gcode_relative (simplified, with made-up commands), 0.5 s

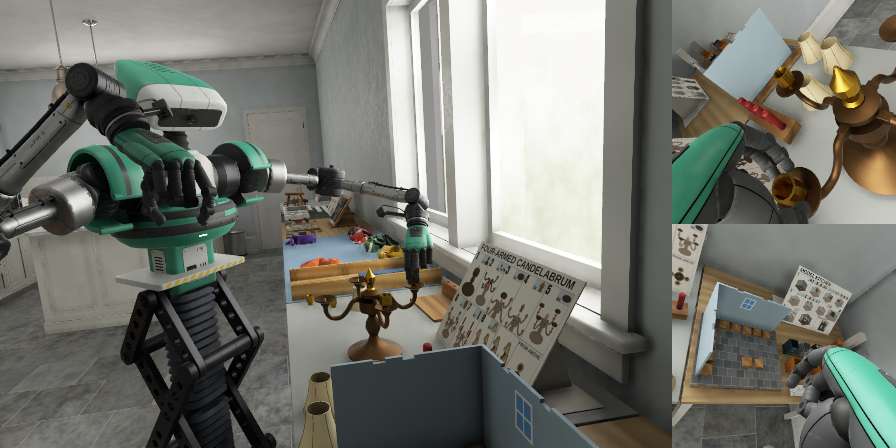R 436 -335 463, -1 0 -100, 98 18 -1, 40, tips 15 9 117, 15 85 118, 6 43 74, -10 40 66, -22 39 59. L 499 331 196, 0 0 -100, -34 94 0, 31, tips 21 -25 124, 23 -72 125, 5 -69 125, -10 -40 59, -21 -39 53. Base. Camera 957 -727 538, -54 83 -16, 84 54 -8

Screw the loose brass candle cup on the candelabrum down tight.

T1 G91 G1 X0.0 Y0.0 Z0.0 A0.0 B0.0 C0.0 S40.6
T2 G91 G1 X1.3 Y0.0 Z0.4 A-0.1 B0.0 C9.5 S36.4
T2 M100 (thumb) -4.3 0.5 0.8
T2 M100 (index) 0.0 1.1 0.0
T2 M100 (middle) 0.7 -0.4 1.0
T2 M100 (ring) 0.1 -0.6 4.1
T2 M100 (little) 0.3 0.1 2.4
